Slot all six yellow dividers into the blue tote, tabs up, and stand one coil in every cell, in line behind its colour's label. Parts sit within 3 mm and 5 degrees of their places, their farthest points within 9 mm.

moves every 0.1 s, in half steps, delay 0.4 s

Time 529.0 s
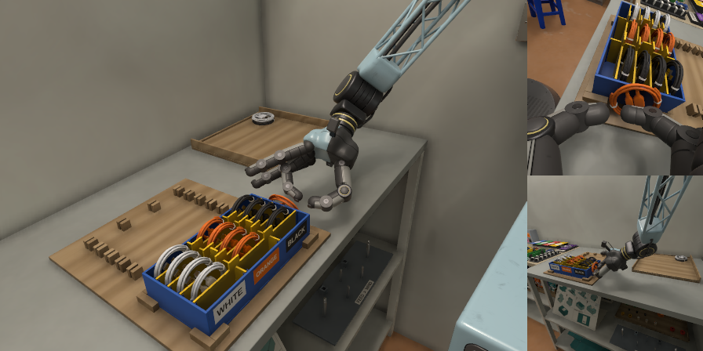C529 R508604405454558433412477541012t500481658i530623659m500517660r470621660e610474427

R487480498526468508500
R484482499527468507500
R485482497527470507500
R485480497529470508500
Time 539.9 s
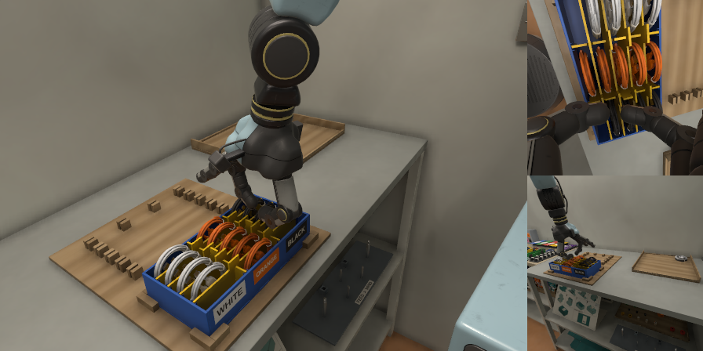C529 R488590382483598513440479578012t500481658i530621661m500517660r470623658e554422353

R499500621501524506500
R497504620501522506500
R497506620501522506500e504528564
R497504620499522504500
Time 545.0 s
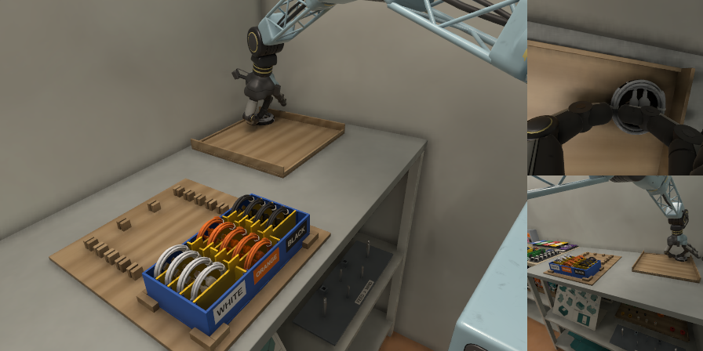C529 R483614544486595526552484584006t500485659i530625657m500514661r470624657e544503432

R500488500t500504498i500492506m500494497r500492506
R501478498502494501500i500492506r500492505
R505470493502484501500i500492505r500492505
R508468489500474500500i500493504r500492505
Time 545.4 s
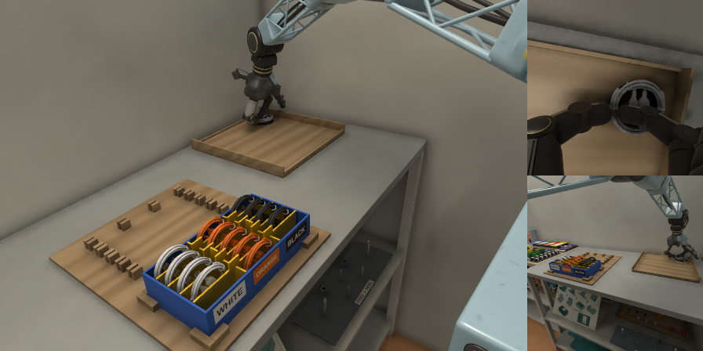C529 R483614545486595526552484584005t500484658i530617664m500513660r470616664e544503432

R511472481498466499500t500504498i500495503m500493496r500492505
R512476472500460500500t500505498i500493504m500492496r500492504e552468509
R518480464500458500500t500505497i500493504m500491495r500492504
R522486457499458502500t500506497i500495503m500490494r500493503
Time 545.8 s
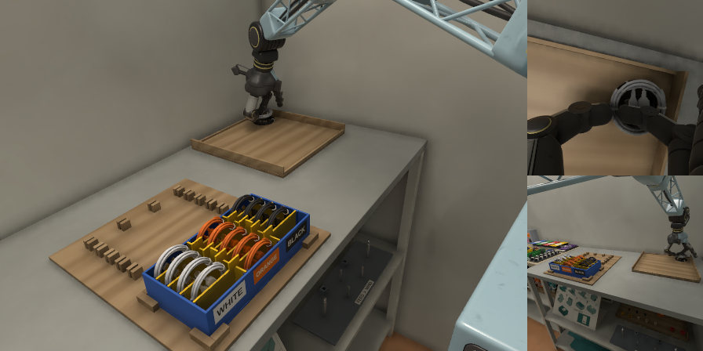C529 R484609543483595525543484589005t500485658i530607670m500513660r470607670e547498432

R521492452497458501500t500507496i500497501m500489493
R523498446498458499500i500498501m500488493
R527500443500458500500
R527506443497458501500i500497501
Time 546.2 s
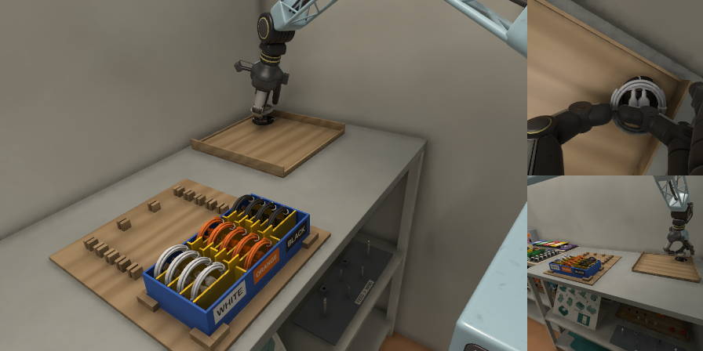C529 R487605536477595520516484597005t500485658i530600674m500513660r470597675e558491433

R526510445497458501500
R522516447497458501500
R521518449498460499500
R520520458498460499500
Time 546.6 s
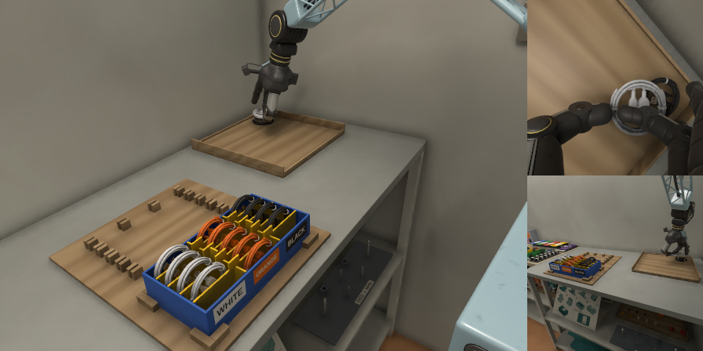C529 R491605525472595512487484598005t500485658i530598675m500513660r470595676e569484433

R517526465498458499500
R513530475497460501500
R507530483499466502500e526538518
R504528491499476502500
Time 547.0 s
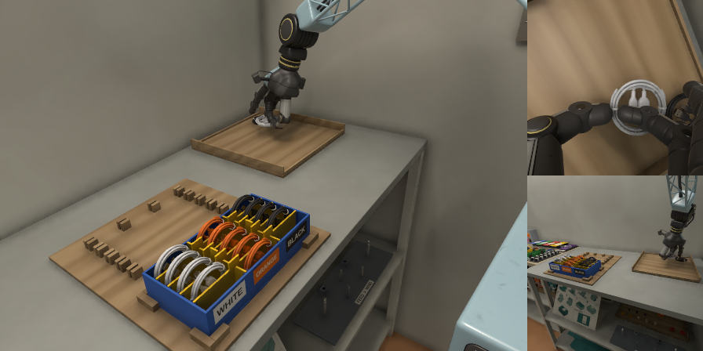C529 R495608515470595504460484590005t500485658i530595676m500513660r470595676e578483433

R503526495500488500500
R501520498498496499500
R499514497t500506497i500499500m500489494
R500508500500500500500t500503498m500494497
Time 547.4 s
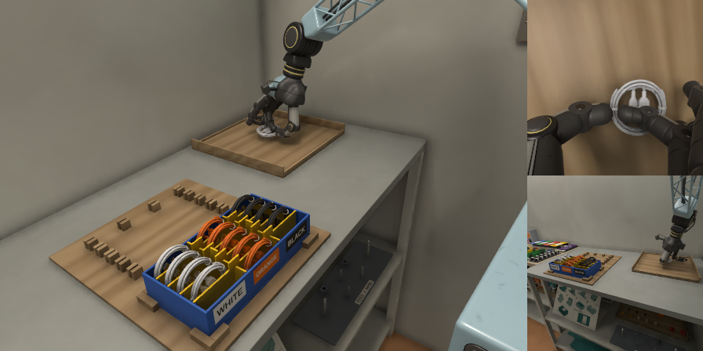C529 R497614511470595496439484578005t500485658i530595676m500513660r470595676e583490437

Rt500500501i500501500m500499500
Rt500499500i500501500m500501500
hold
Rt500498500m500502500
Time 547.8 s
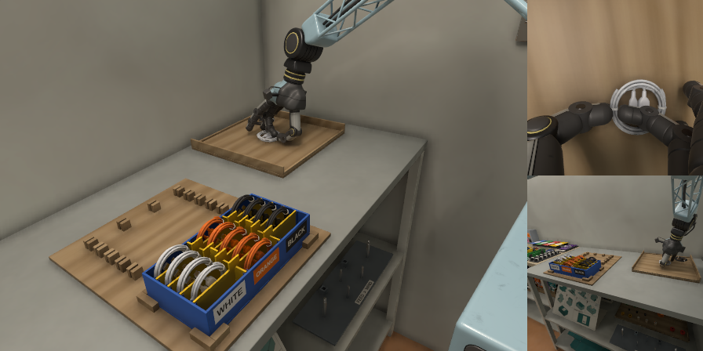C529 R498616510470595495438484577005t500485658i530594676m500513660r470595675e583492437

Rt500498500m500502500
Rt500497500m500504500
Rm500505501
Rt500498500
hold
R498498499t500498500m500502501
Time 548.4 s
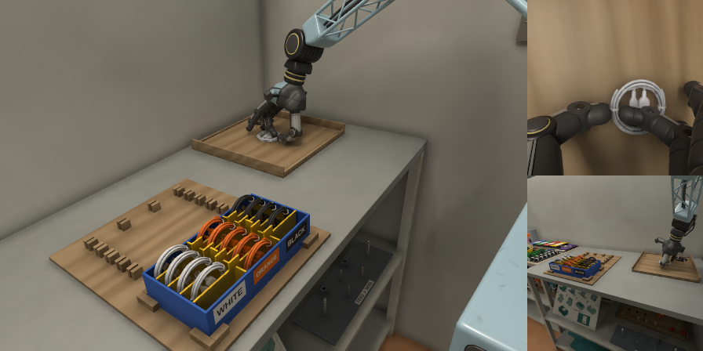C529 R498617510470595496438483576009t500483658i530596676m500515660r470596675e583492437

R498490499
R498480499499502497500t500499500r500498501
R498472499501506496500i500503498m500499499r500503499
R495474497502514490500i500516491r500516491
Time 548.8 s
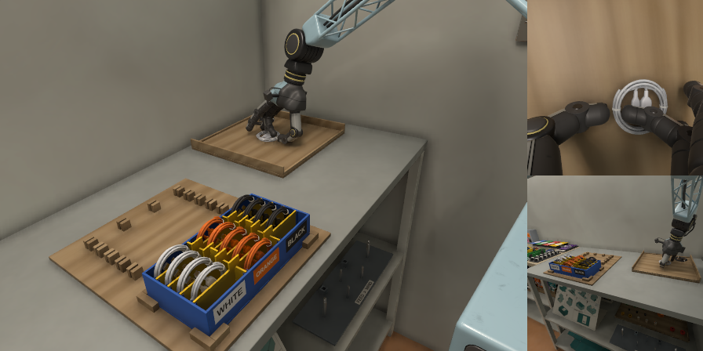C529 R498617510470595496438483576014t500481658i530596676m500518660r470596675e583491437

R493482495504524481500t500501500i500517491r500520489
R489488495506528477500i500516490m500499500r500520488
R489488495507530476500i500515489r500515489
R492490497507530476500i500512491r500510492
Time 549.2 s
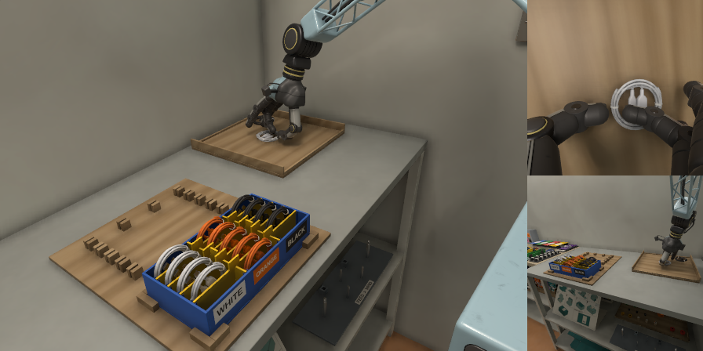C529 R497612510473596498441485579015t500480658i530600674m500518660r470599674e580487435

R490490498508530474500i500509493
R490492498508530474500r500504497
R489490495508530474500i500501499
R491492496507528476500
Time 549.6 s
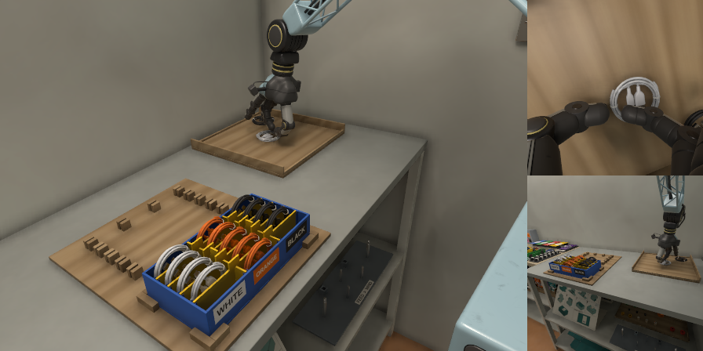C529 R496610510488599505456490589013t500481658i530621661m500517660r470621660e565479429

R490492498507528476500e428510477
R490492498507528476500i500502498e432516479
R491494496509528477500e433520480
R492494497506524480500
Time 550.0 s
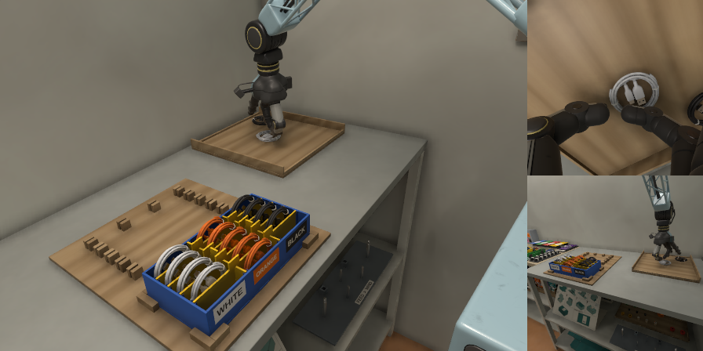C529 R494609509507599511474491596013t500481658i530623658m500517660r470625657e549478423

R494496498505516486500
R498498499504508491500
hold
hold
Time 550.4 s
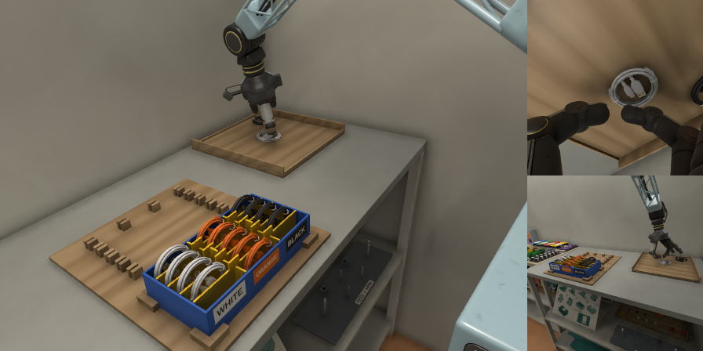C529 R493607509524596513491489599013t500481658i530623659m500517660r470625657e536481420

hold
hold
R500492500
R500480500
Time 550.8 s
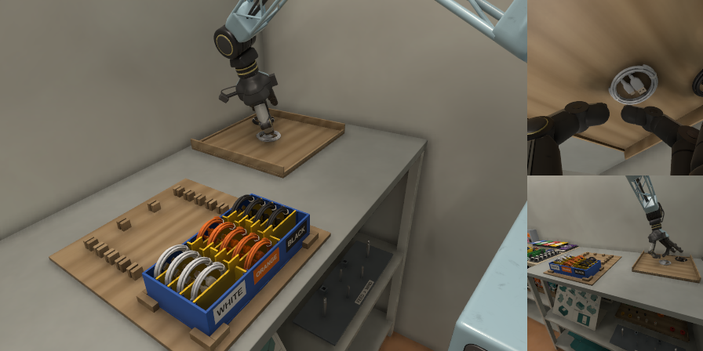C529 R493607508528595514495487599013t500481658i530623659m500517660r470625657e533483418

R500458500
R500440500
R500420500
R500408500
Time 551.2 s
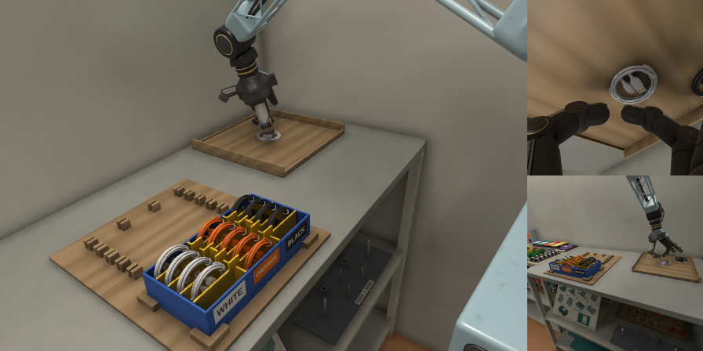C529 R493605509528595514494487599013t500481658i530623659m500517660r470625657e533482418

R501406498
R500416500
R500438500e513480495
R500462500e510490500
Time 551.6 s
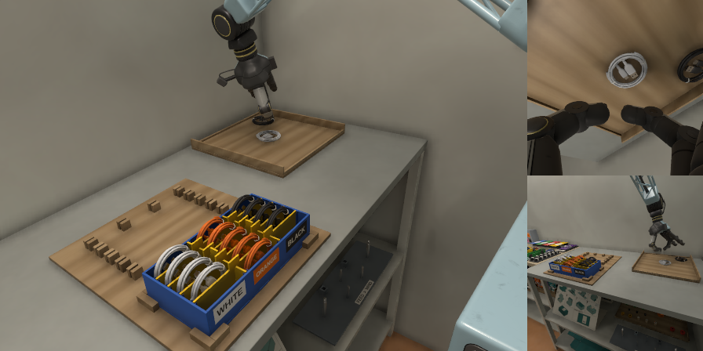C529 R493590509528595514494487599013t500481658i530623659m500517660r470625657e535474415

R502482501e504496501
hold
hold
hold
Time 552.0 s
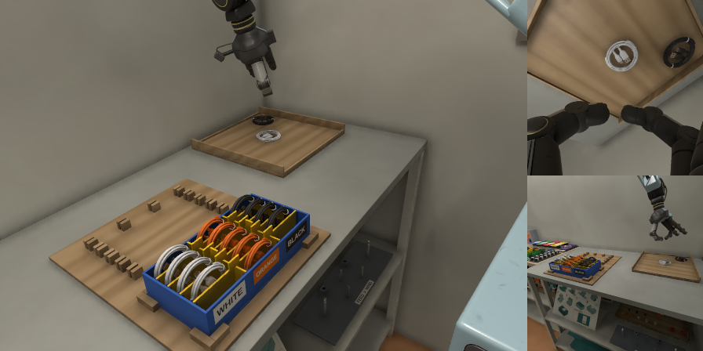C529 R493577509528595514494487599013t500481658i530623659m500517660r470625657e538469412

hold
hold
R499504497497500501500
R501510496
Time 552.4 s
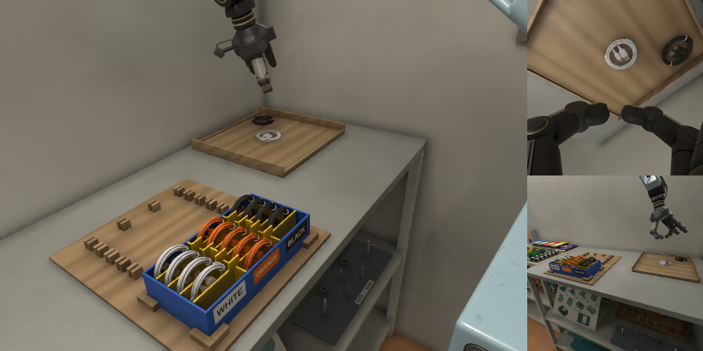C529 R493576509528595514494488599013t500481658i530623659m500517660r470625657e538469412

R503516495496500499500e488508499
R506522492497500498500e481508496
R505528489495500497500e478512497
R508534489492500497500e478514497
R511538488491500499500e473516496
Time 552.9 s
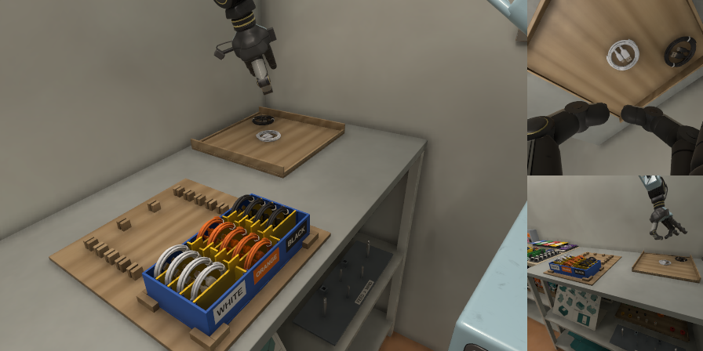C529 R493578508528595512494489599013t500481658i530623659m500517660r470625657e537470413

R509542487491498499500e470518494
R510542485492498497500e469520493
R511544484492500497500e464522492
R515544486492500497500e461524490
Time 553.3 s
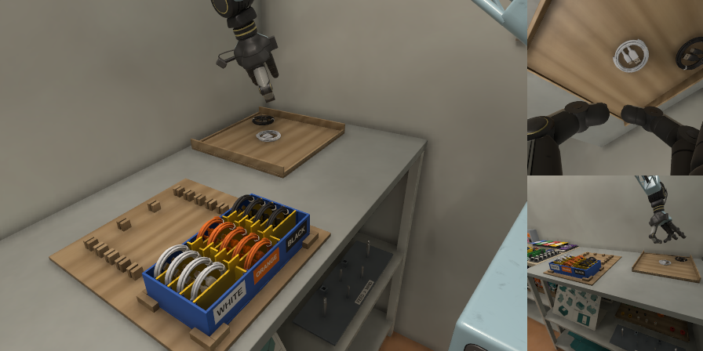C529 R495585506530595507494494600013t500481658i530623659m500517660r470625657e533472412

R514542488492500497500e458526488
R512538489494498498500e455524484
R511534491494498498500e457526485
R510530492e457526482
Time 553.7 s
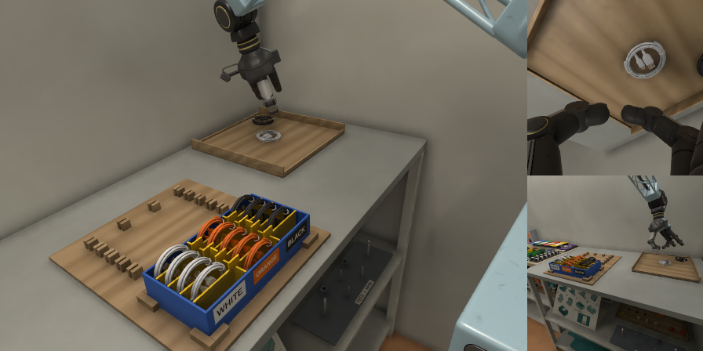C529 R497594502531595502494500600013t500481658i530623659m500517660r470625657e526477410

R508524498e456526479
R507520500e454526475
R506514502502498501500e454526475
R504508505502496501500e455526474
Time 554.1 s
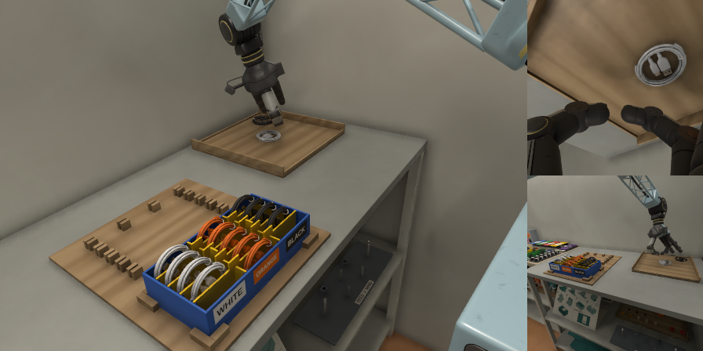C529 R500601501532595498493505600013t500481658i530623659m500517660r470625657e517482407

R502502508504496501500e456524472
R496496512506496502500e459522471
R494492513508496503500e460522470
R491486513508496503500e463522469
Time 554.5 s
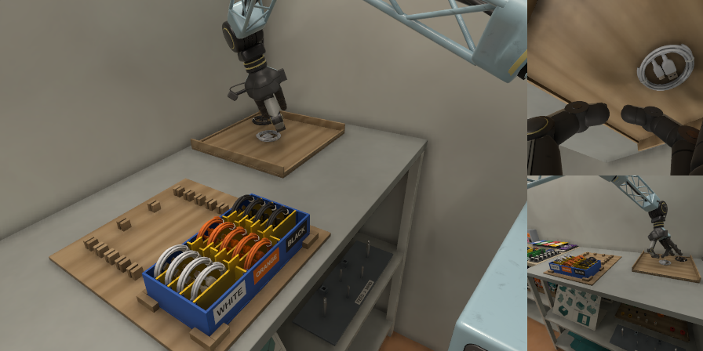C529 R501604501532595499492504600013t500481658i530623659m500517660r470625657e508487402

R489484512509496501500e465520470
R488480514509494501500e469516471
R485478514509494501500e471516472
R486480512509494501500e474516475
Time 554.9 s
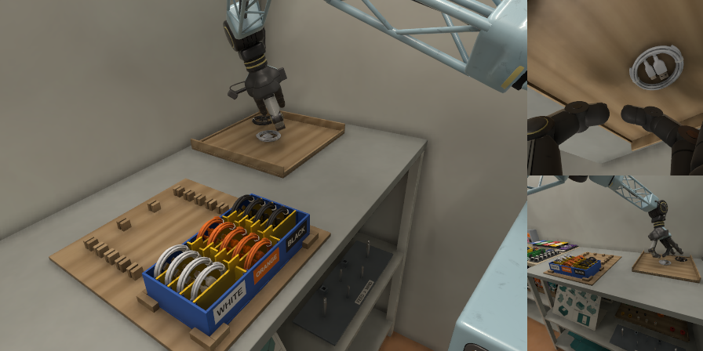C529 R500602504530595504489499599013t500481658i530623659m500517660r470625657e500492396

R485480511509494501500e476514476
R486480510508496503500e480512479
R489482509506496502500e484510484
R491488506504496501500e488508486
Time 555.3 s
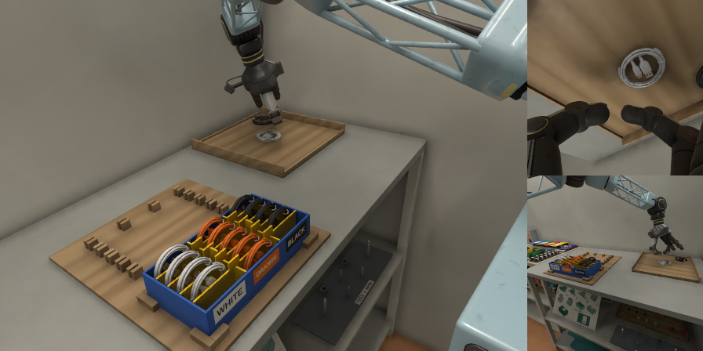C529 R497598507529595511485493599013t500481658i530623659m500517660r470625657e495495391

R492490504e492504487
Re496504495
R499498502502500501500
hold
